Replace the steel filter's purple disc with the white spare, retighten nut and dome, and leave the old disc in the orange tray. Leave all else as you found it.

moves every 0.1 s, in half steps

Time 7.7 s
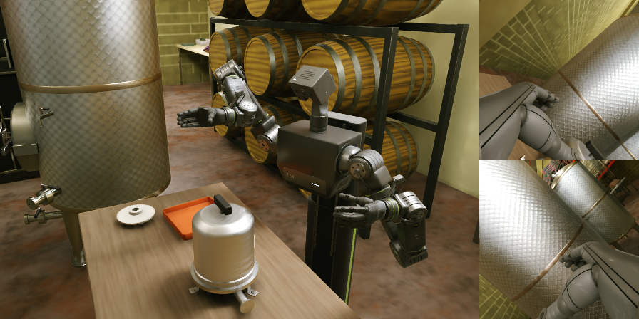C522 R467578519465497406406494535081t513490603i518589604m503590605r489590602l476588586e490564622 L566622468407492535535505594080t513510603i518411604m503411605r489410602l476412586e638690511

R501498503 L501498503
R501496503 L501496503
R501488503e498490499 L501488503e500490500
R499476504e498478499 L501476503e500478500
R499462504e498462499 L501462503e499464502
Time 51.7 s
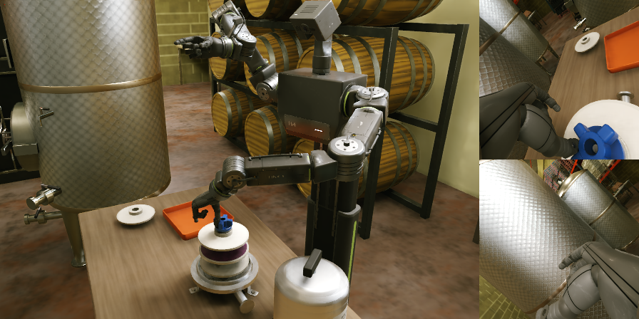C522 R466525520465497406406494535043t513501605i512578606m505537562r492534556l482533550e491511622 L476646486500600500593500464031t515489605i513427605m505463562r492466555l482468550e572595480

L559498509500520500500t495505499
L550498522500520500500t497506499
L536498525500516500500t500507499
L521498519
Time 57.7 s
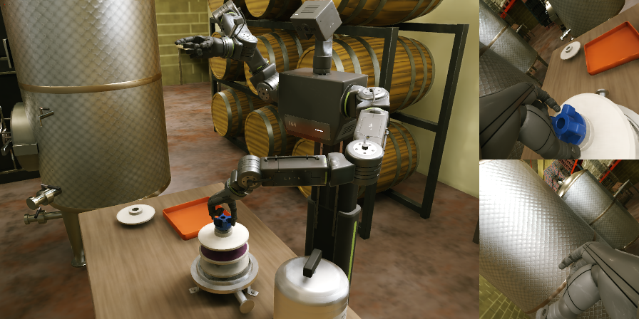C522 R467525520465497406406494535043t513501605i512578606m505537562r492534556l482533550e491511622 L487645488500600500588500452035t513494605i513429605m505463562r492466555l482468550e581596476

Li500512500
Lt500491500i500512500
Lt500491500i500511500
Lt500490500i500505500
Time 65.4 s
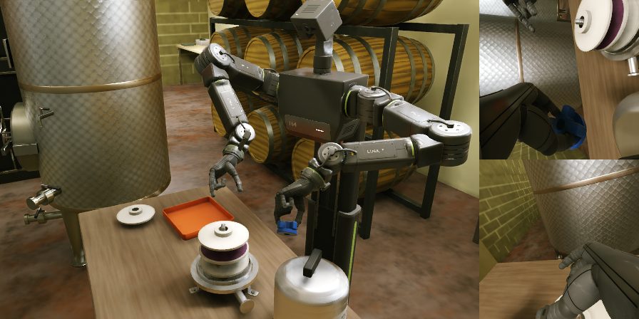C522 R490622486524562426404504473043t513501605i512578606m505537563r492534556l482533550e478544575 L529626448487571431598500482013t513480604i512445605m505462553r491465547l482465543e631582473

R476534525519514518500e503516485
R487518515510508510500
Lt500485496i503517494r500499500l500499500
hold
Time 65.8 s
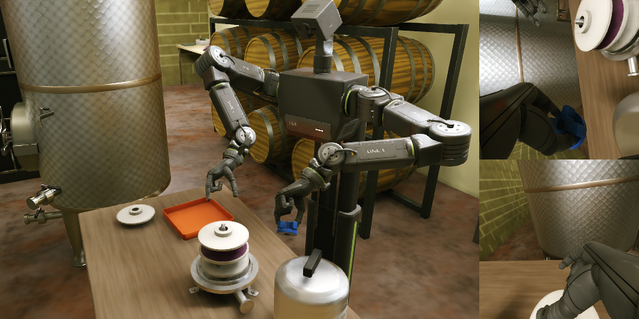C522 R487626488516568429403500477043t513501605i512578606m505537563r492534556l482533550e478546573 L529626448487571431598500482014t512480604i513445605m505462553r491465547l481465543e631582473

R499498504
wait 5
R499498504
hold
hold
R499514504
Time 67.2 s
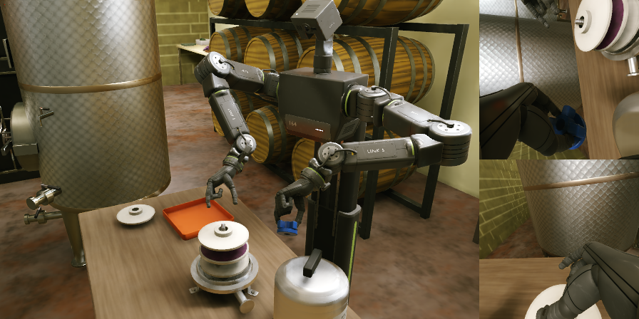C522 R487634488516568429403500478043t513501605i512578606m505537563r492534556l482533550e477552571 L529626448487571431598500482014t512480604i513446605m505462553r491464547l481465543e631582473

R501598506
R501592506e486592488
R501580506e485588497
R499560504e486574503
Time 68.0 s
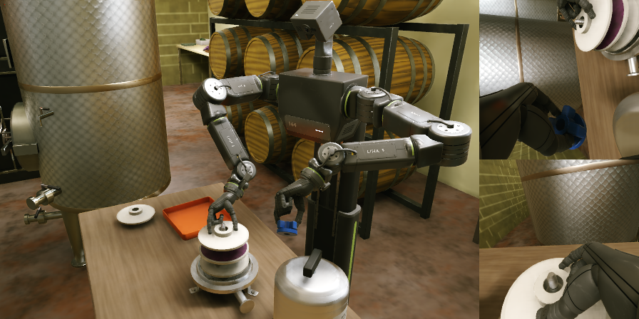C522 R487654489516568429403500478043t513501605i512578606m505537563r492534556l482533550e475572568 L529625448487571431598500482014t512480604i513446605m505462553r491464547l481465543e631582473

Rt500501500
Rt500507500i500494500
Rt500510500i500491500
Rt500510500i500491500
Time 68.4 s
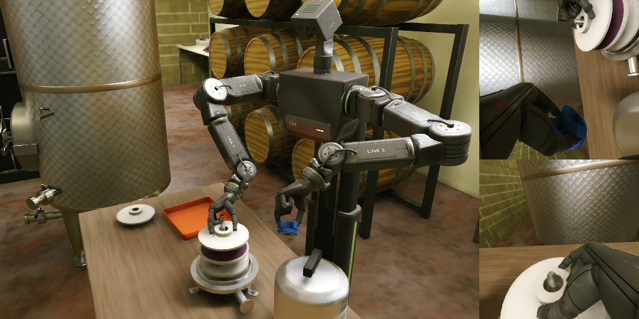C522 R487654489516568429403500478037t513506605i513573606m505537562r492534556l482533550e475572568 L529626448487571431598500482014t513480604i513446605m505462553r491464547l481465543e631582473

Rt499509500i500491500
Rt499503500i500498500
Rt500513499i501487499m500500498r500500498l501500498
Rt501523496i502478496m500500497
R501498503t501525495i502476495r500500497
R501492503t501528494i502473494m500500497l500500498
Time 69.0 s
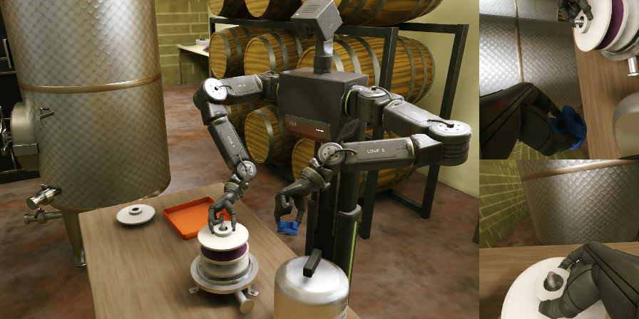C522 R487654489516568429403500478031t514510605i513569606m505537560r492534553l483533548e475572568 L529626448487571431598500482014t513480604i513446605m505462553r491464547l481465543e631582473

R499484502t501529493i502472493m500500497r500500498
R499464502r500500498l500500498
R499444504m500500497r500500498l500500498
R499424504
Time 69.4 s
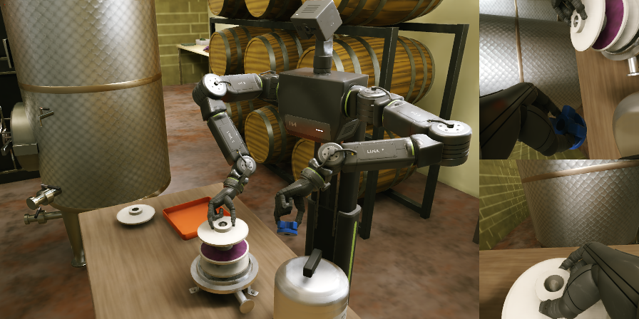C522 R487649489516568429403500478031t513510605i512569605m505537556r492533551l482533546e475568569 L529626448487571431598500482014t513480604i513446605m505462553r491464547l481465543e631582473

R499416504m500500498r500500498l500501498
R501422503m500500498r500500498
R501438503
R501460503
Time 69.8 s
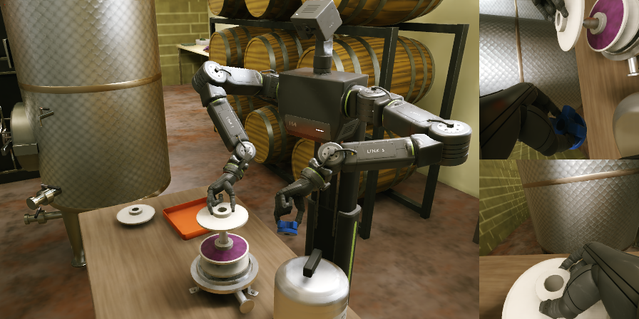C522 R487637489516568429403500478030t513510605i512569605m505537554r492533549l482534544e475558571 L529626448487571431598500482014t513480604i513446605m505462553r491464547l481465543e631582473

Rm500501498r500501499l500501499
hold
hold
hold
R487498513500502500500r499501499
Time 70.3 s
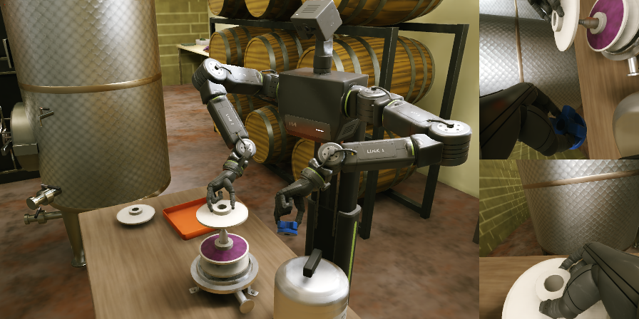C522 R487636489516568429403500478031t513510605i512569605m505538552r492534548l482535543e475556572 L529626448487571431598500482014t513480604i513446605m505462553r491464547l481465543e631582473

R470498523500504500500
R441496540498508499500
R414496555498512499500
R393496567498516499500
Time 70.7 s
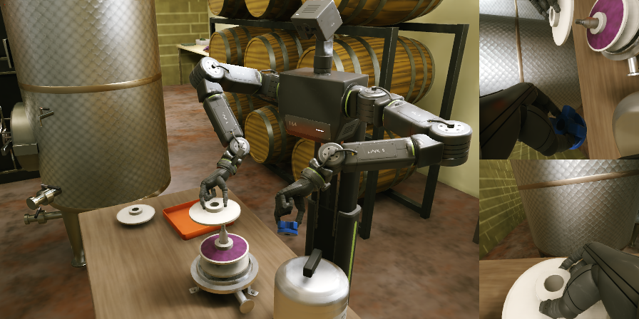C522 R479635493514568428402500481031t513510605i512569605m505538552r491535547l482535543e471555577 L529626448487571431598500482014t513480604i513446605m505462553r491464547l481465543e631582473

R384498573500518500500
R383504575500518500500
R388514571500518500500
R401540563500516500500
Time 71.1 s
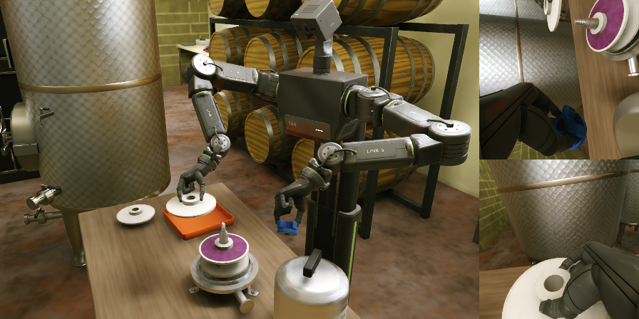C522 R460636504507568427400500490031t513510605i512569605m505538552r491535547l482535543e465555589 L529626448487571431598500482014t513480604i513446605m505462553r491464547l481465543e631582473

R414568555500514500500
R427596547500512500500t500528494r500501499
R436614544502510501500
R441622540502508501500
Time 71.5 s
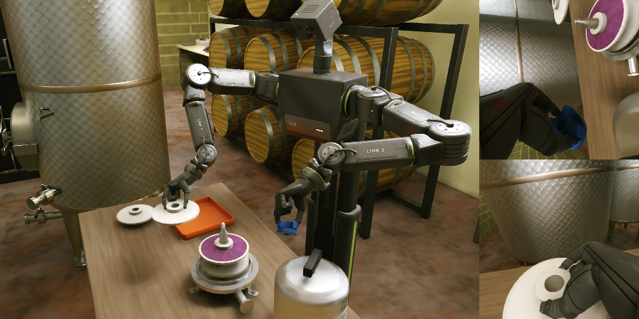C522 R447649512502568427400501497031t512510605i512569605m505538552r491536547l482535543e461565593 L529626448487571431598500482014t513480604i513446605m505462553r491464547l481465543e631582473

R445624538500508500500
R445624538500508500500
R449624535500508500500e502618511
R457622531499508502500e510620514
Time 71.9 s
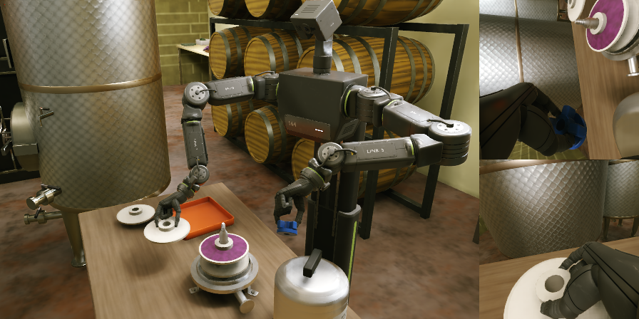C522 R438669517500568427400501501031t511510605i512569605m505538552r491536547l482535543e460581593 L529626448487571431598500482014t513480604i513446605m505462553r491464547l481465543e631582473

R467616526e517614507
R480600518e524596497
R493580510500502500500e524580497
R499554504t503528494e520560499
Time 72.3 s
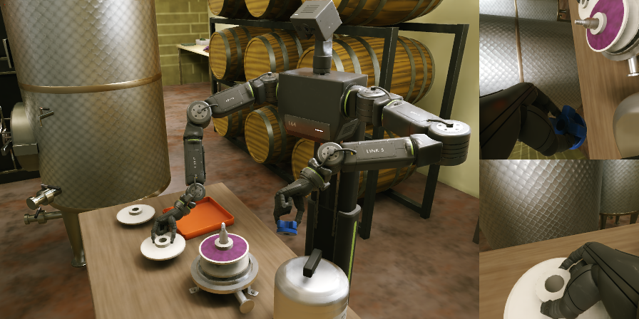C522 R433687520498568427400500504031t511510605i512569605m505538552r491536547l482535543e462598594 L529626448487571431598500482014t513480604i513446605m505462553r491464547l481465543e631582473

R502534504t502522496i503479496e513542502
Rt501507500i501493500e508524503
R501502503t500499500i500501500
R501496503t499498500i499501500
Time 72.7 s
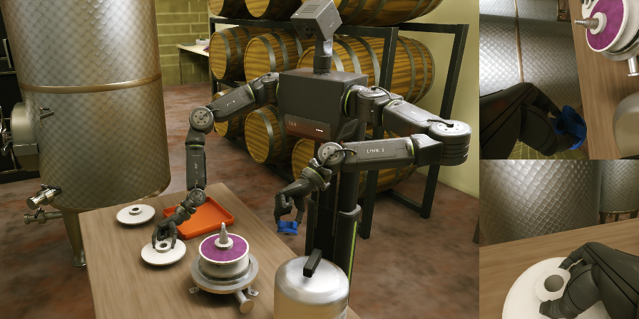C522 R434691520497568427400500504033t512509605i512570606m505538552r491536547l482535543e464602595 L529626448487571431598500482014t513480604i513446605m505462553r491464547l481465543e631582473

R502494501i499501500
R500494500t499499500i499501500
Rt500495500i500505500m500500501r500500501l500500501
R501496503t501491500i501509500m500499505r500499503l500498502
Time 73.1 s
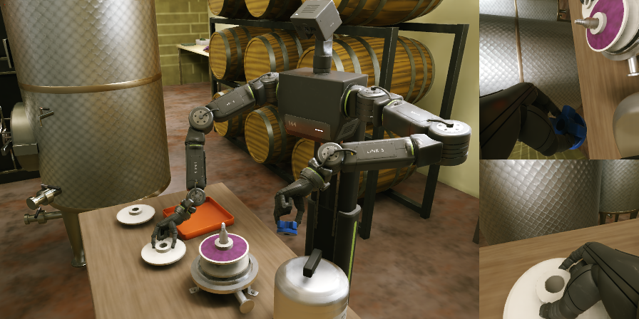C522 R433690520497568427400501504036t511506605i511572605m505538552r491536547l482535543e464602595 L529626448487571431598500482014t513480604i513446605m505462553r491464547l481465543e631582473

Rt501493500i501507500m500498506l500499502
Ri501503500m500499506r500498505l501498505
Rt501500500m500500505r500500504l500500503
Rm500500504r500500503l500500502
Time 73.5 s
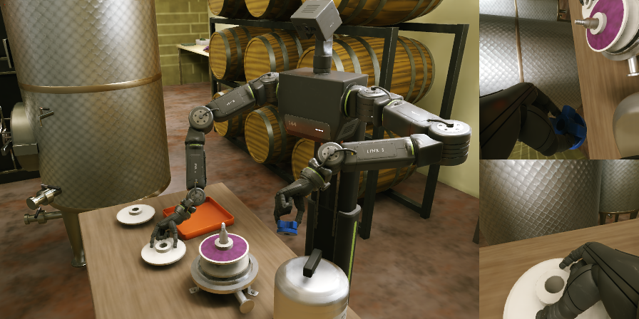C522 R433690520497568427400501504046t512499605i512579606m505537559r491534552l482533547e464602596 L529626448487571431598500482014t513480604i513446605m505462553r491464547l481465543e631582473

Rr500500503l500500501
Rr500500502l501499502
Rm500500501
Rr500500501
Rl500500501
R502492501
R502484501
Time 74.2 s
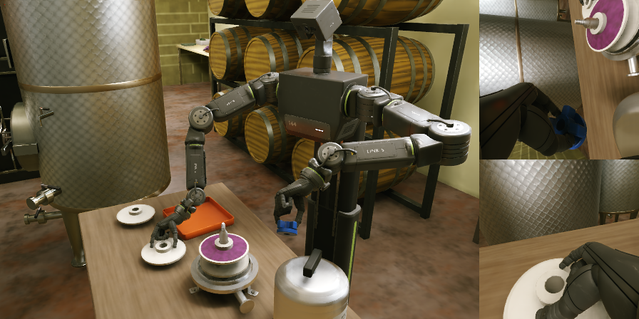C522 R434690520497568427400501504045t513500605i512579606m505536562r492534555l482532550e464602596 L529626448487571431598500482014t513480604i513446605m505462553r491464547l481465543e631582473

R504464501
R512442496 Lt502484496
R525420488500496500500
R542406478500494500500
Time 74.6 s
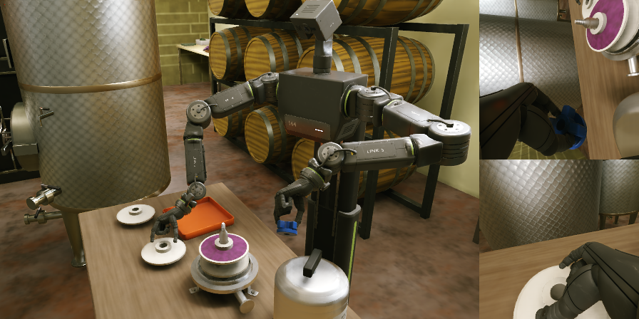C522 R435683519497568427400500504045t513500605i512579606m505536562r492534555l482533550e461596597 L529626448487571431598500482014t513481604i513446605m505462553r491464547l481465543e631582473

R555396470500492500500
R564392464500490500500
R568390461500488500500
R570390461500488500500e500414478
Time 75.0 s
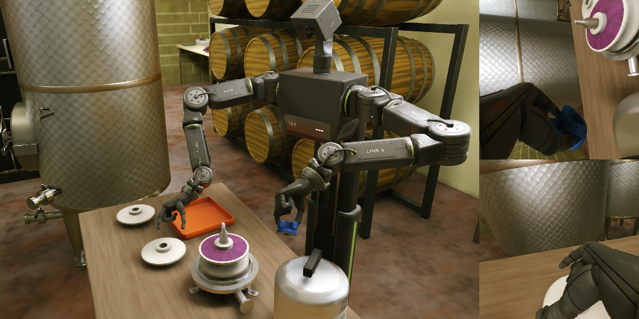C522 R444666514501568427400500499045t513500605i512579606m505536562r492534555l482533550e459583596 L529626448487571431598500482014t513481604i513446605m505462553r491464547l481465543e631582473

R573390460500488500500e510408468
R573392460500488500500e518404459
R577404458500488500500t500501500i500499500e524414458
R584422451500488500500t500510501i501490501m500500498r500500499l500500499e531430448
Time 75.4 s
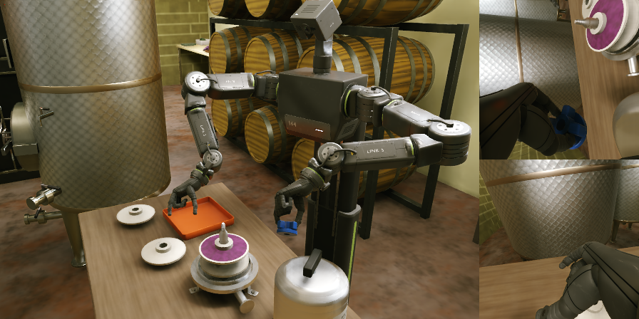C522 R456649507505568427400500493045t513500605i512579606m505536562r492534555l482533550e461568591 L529626448487571431598500482014t513481604i513446605m505462553r491464547l481465543e631582473

R595448446500486500500t500502500i500498500m500501500r500499500l501500500e536458437
R604472440500484500500t500512500i500489500m500500498r500500499l501501499e540478431
R611490438500482500500t500496499i500505499m500500501r500500501l500500501
R611500438500484500500
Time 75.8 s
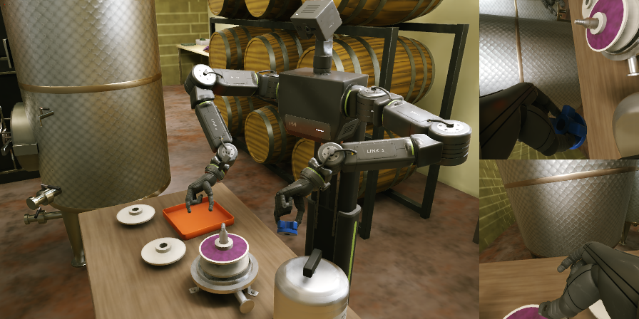C522 R472643497511568428401500485032t513509605i513570606m505537561r492534555l482533549e467562581 L529626448487571431598500482014t513481604i513446605m505462553r491464547l481465543e631582473

R598502446498486499500l500500501
R577502458498488499500
R550500473
R527498489
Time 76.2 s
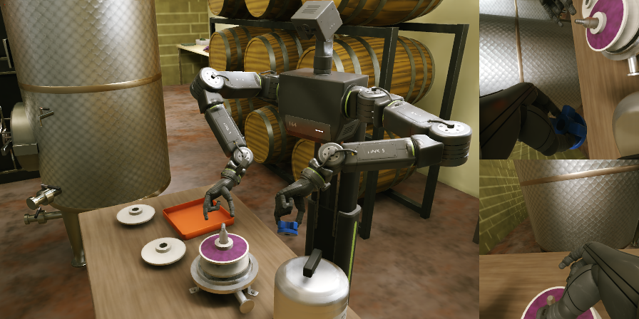C522 R486643489516568429402500478043t513502604i513578605m505537562r492534556l482533550e473564572 L529626448487571431598500482014t513481604i513446605m505462553r491464547l481465543e631582473

R511498498
hold
hold
hold
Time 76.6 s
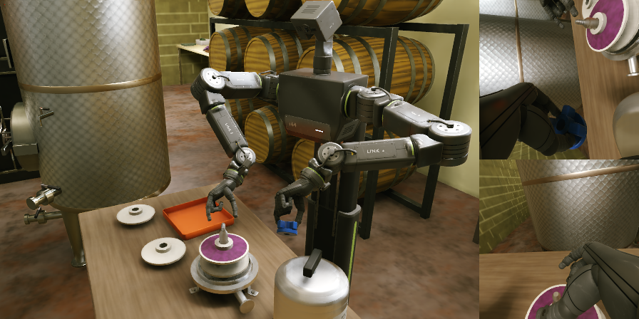C522 R487643489517568429403500478043t513501604i513578605m505537562r492534556l482533550e473564571 L529626448487571431598500482014t513481604i513446605m505462553r491464547l481465543e631582473

R501512503
R501526503
R499550504
R499568504
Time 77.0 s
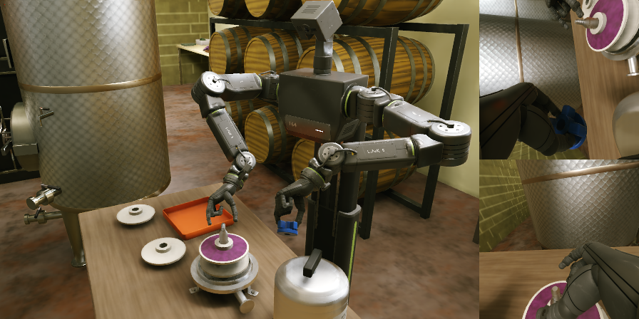C522 R487648489517568429403500478043t513501604i513578605m505537562r492534556l482533550e473567571 L529626448487571431598500482014t513481604i513446605m505462553r491464547l481465543e631582473

R499580504
R499582504
R499574504
R502562504
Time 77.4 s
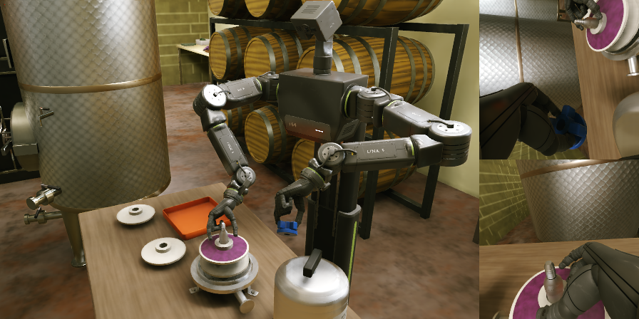C522 R487661489517568429403501478043t513501604i513578605m505537562r492534556l482533550e475577568 L529626448487571431598500482014t513481604i513446605m505462553r491464547l481465543e631582473

R502546504
R502530504
R499516504
hold
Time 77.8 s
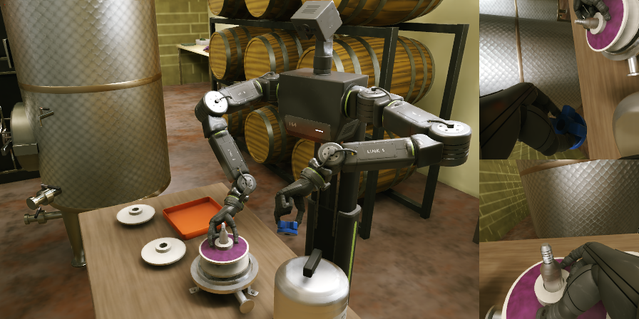C522 R487666489517568428403500478043t513501604i513578605m505536562r492534556l482533550e476582567 L529626448487571431598500482014t513481604i513446605m505462553r491464547l481465543e631582473

hold
Rt500504500i500497500
Rt500509500i500491500 Lt500485496
Rt500513500i500487500
R501500503500500500500t500503500i500497500
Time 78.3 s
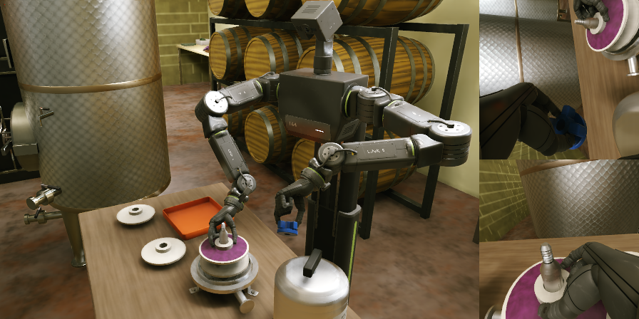C522 R487666489517568429403500477034t513507604i513571605m505536562r492534556l482533550e476582567 L529626448487571431598500482014t513481604i513446605m505462553r491464547l481465543e631582473

Rt500511500i500490500m500500499r500500498l500500498
Rt500521497i501481497m500500497
Rt501528495i502474495r500500497l501500498
R501492503m500500497l501500498
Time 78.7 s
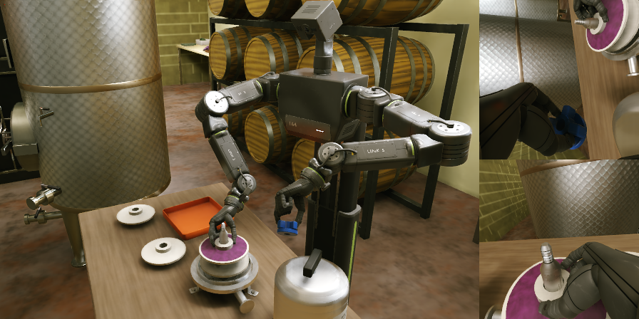C522 R487666489517568429403500477031t514509605i513569605m505537559r492534553l482533548e476582567 L529626448487571431598500482014t513481604i513446605m505462553r491464547l481465543e631582473

R498482503t501529493i502472493m500500497r500500498
R498458503r500500498l500500498
R498432503m500500497r500500498l500500498
R499410504
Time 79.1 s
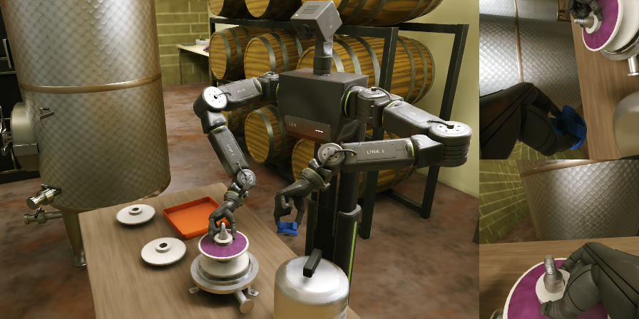C522 R487660488517568429403501478031t511509604i511568605m505537556r492534551l482533546e475579568 L529626448487571431598500482014t513481604i513446605m505462553r491464547l481465543e631582473

R500394507t505529494m500500498r500500498l500501498
R500386507t505529494m500500498r500500498
R498386506
R498402506m500501498r500501498l500501498e504420515
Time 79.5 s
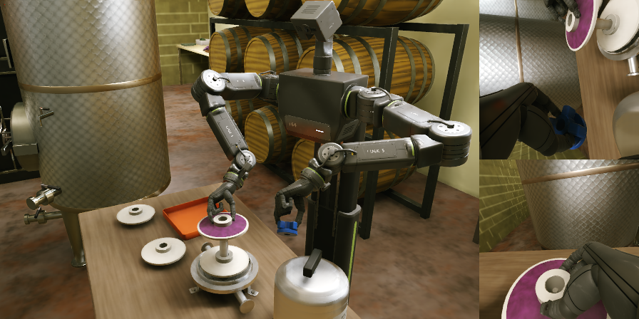C522 R487643489516568429403500478031t512509605i511568605m505537554r492534549l482534544e474565571 L529626448487571431598500482014t513481604i513446605m505462553r491464547l481465543e631582473

R501422506e508436510
R502452504e507462505
Re504484501
Rt501529494r500501499
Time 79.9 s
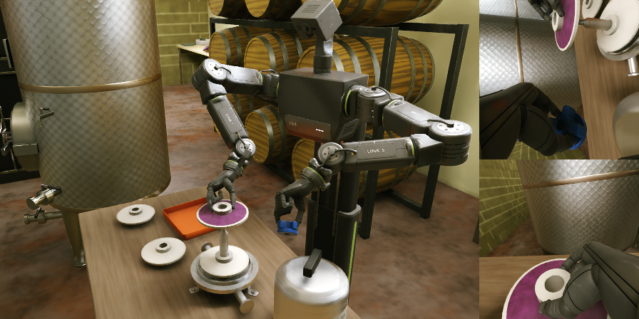C522 R487636489516568429403500478031t513509605i511568605m505538553r492535548l482535543e474557572 L529626448487571431598500482014t513481604i513446605m505462553r491464547l481465543e631582473

hold
hold
hold
R495496518500502500500
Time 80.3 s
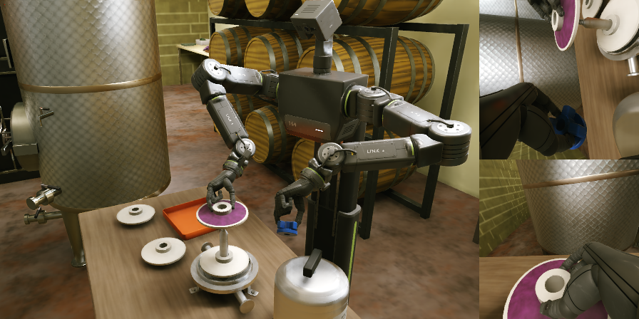C522 R487636489517568429403500478031t512509605i511568605m505538553r492536547l482535543e474556572 L529626448487571431598500482014t513481604i513446605m505462553r491464547l481465543e631582473

R487496537500508500500
R472496566500516500500
R461498592500524500500
R452500613500528500500
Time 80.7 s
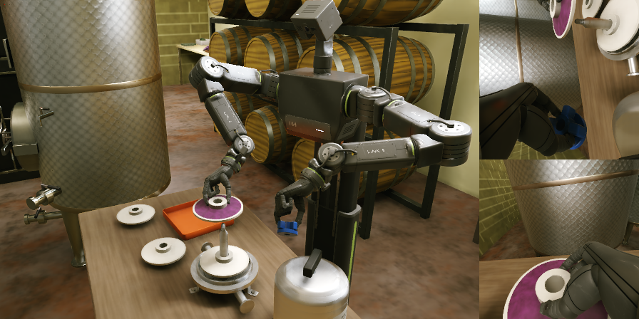C522 R482635499510568428401500486031t512509605i511568605m505538553r492536547l482535543e472555577 L529626448487571431598500482014t513481604i513446605m505462553r491464547l481465543e631582473

R447506624500532500500
R444518624502532501500
R443534619503530499500
R443552611504528501500
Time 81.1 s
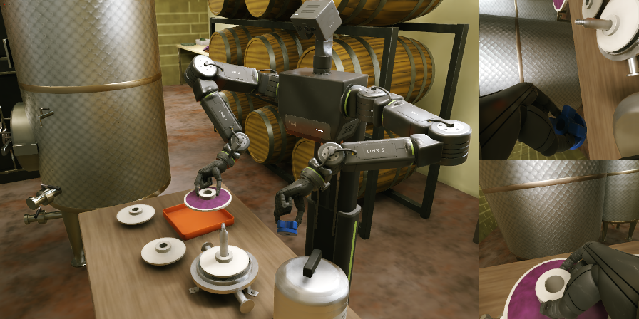C522 R473639518498569427400500503031t512509605i511568605m505538553r492536547l482535543e466555586 L529626448487571431598500482014t513481604i513446605m505462553r491464547l481465543e631582473

R443568609506526499500e463558554
R444576607507524500500e458570565
R444578607508524498500e457580580
R447578609507522500500e463586586 Le497498498
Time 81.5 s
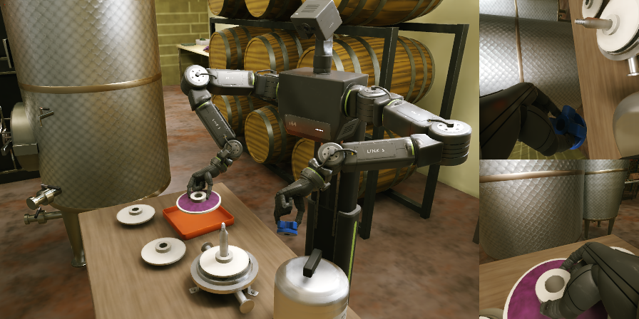C522 R463651534489571431401500516031t512509605i511568605m505538553r492536547l482535543e460565596 L529626448487571431598500482014t513481604i513446605m505462553r491464547l481465543e631581473

R453578611507520500500e470582593
R465574614507514500500e478576603
R476572620508508498500e486572616
R487570625507502497500t501529494e496568623
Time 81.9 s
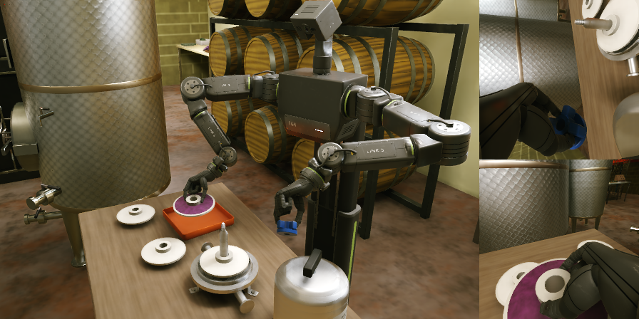C522 R457663552484574435403500524031t512509605i511568605m505538553r492536547l482535543e455578612 L529626448487571431598500482014t513481604i513446605m505462553r491464547l481465543e631582473

R493568626507500497500e505560624
R495568625506498499500e515556617
R496570619506498499500e520550608 Lt502484496
R497574600506498499500e525554587
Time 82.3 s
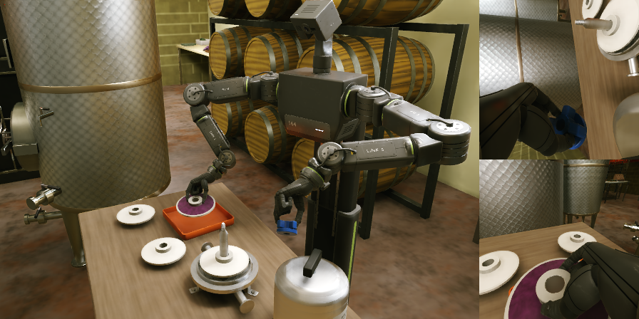C522 R456675571485576437403500523031t510509604i511568605m505538553r492536547l482535543e457587631 L529625448487571431598500482014t513481604i513446605m505462553r491464547l481465543e631581473

R498578577506498499500e525556563
R501574549e522558535
R502566526e517552511
R502548511e512540501
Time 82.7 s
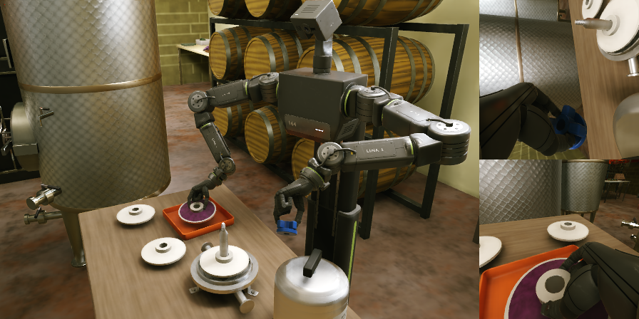C522 R456687579486578438402500522031t510509604i511568605m505538553r492536547l482535543e460596639 L529626448487571431598500482014t513481604i513446605m505462553r491464547l481465543e631582473

R502534501t503522496i504479496e508530498
R502516501t501508500i501493500
Rt500499500i499500500
R502498501t498498500i498501500
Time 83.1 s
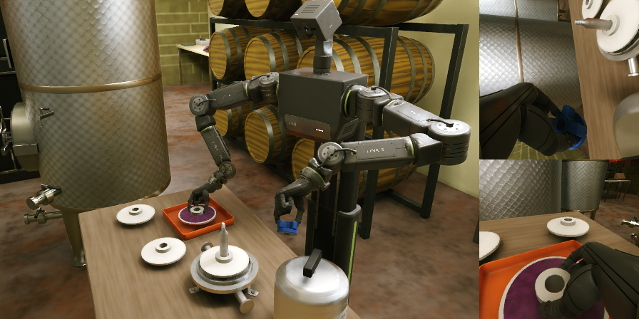C522 R456690579486578438402500522033t512508605i512570605m505538553r492536547l482535543e461599640 L529626448487571431598500482014t513481604i513446605m505462553r491464547l481465543e631582473

R502494501i499501500
Rt499499500i500502500
Rt499495500i500505500m500500501r500500501l500500501
Rt501490499i501509500m500499505r500500503l500500502
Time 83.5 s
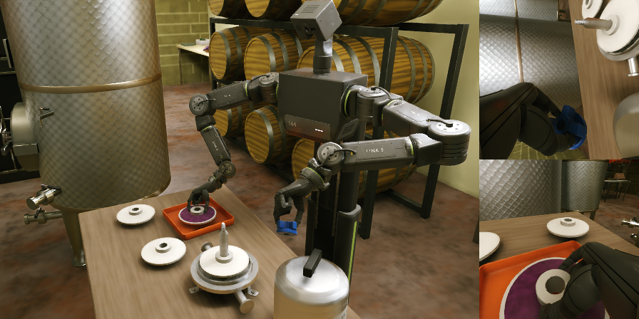C522 R456689579486578439402500522039t510504605i511574605m505538553r492536548l482535543e461599640 L528626448487571431598500482014t513481604i513446605m505462553r491464547l481465543e631582473

Rt502493500i501507500m500498506r500499503l500499503
R502498501t502497500i501503500m500499506r500498506l501498505
Rm500500505r500499504l500499503
Rl500500503
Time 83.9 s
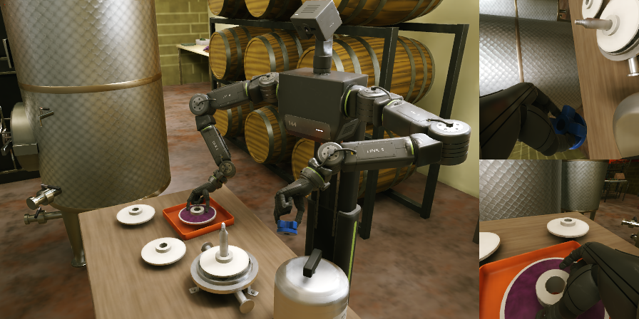C522 R456689579486578439402500522045t512499604i512578605m505536560r492534553l482533548e461599640 L529626448487571431598500482014t513481604i513446605m505462553r491464547l481465543e631582473

Rt500501500r500500502l500500501
Rm500500501l501499502
Rm500500501l500500501
Rr500500501l500500501
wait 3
R503500499
hold
Lt500485496
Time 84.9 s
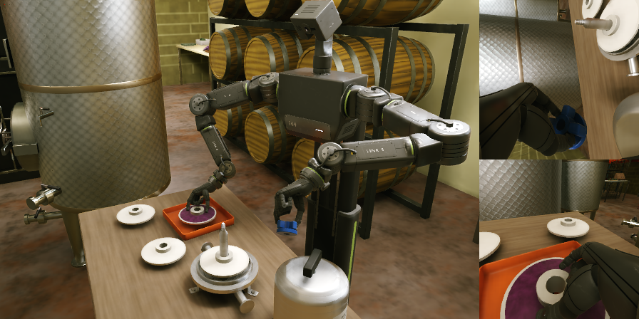C522 R456689579486578439402500522045t512500604i512578605m505536562r492534555l482533550e461599640 L529626448487571431598500482014t513481604i513446605m505462553r491464547l481465543e631582473

hold
hold
R502488501
R499474502
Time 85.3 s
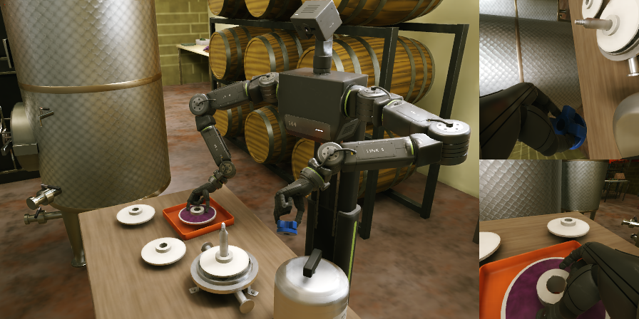C522 R456689579486578439402500522045t512500604i512578605m505536562r492534555l482533550e461599640 L529626448487571431598500482014t512481604i513446605m505462553r491464547l481465543e631582473

R486456503497502501500e496468519
R468446505494502501500e496456524
R435450506492504502500e500456532
R405462508488508504500e508470542
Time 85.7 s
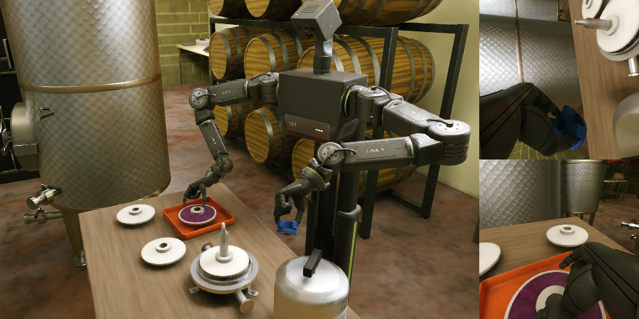C522 R452682579485576437403500523045t512500604i512578605m505536562r492534555l482533550e461593644 L529626448487571431598500482014t512481604i513446605m505462553r491464547l481465543e631582473

R381472508485510504500
R368480512484510506500
R361488512487510505500
R361498512489510505500
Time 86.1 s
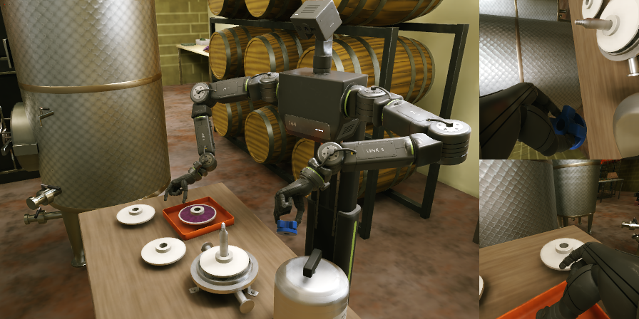C522 R431678580480571432404500528045t512500604i512578605m505536562r492534555l482533550e462590649 L529626448487571431598500482014t512481604i513446605m505462553r491464547l481465543e631582473

R361510509493510503500t501506501i501495501m500500499
R361520509496508502500t500501500i500499500m500501500
R363526508499508502500t500506500i500494500m500500499
R371526508500508500500t500511500i500489500m500500498r500500498l501500498
